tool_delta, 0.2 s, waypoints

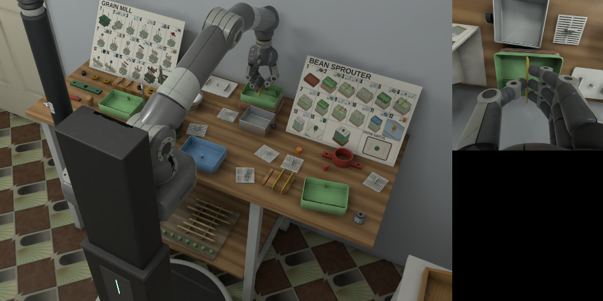R 165 1166 1558, 4 100 -3, -92 5 38, 0, tips 0 -12 176, 30 9 178, 0 10 178, -30 11 178. Base. Camera 1282, 1 70 71, 100 -2 0

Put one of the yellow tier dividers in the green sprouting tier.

R500500502500499500500t500508497i500497499m500496498r500497498 B500500500
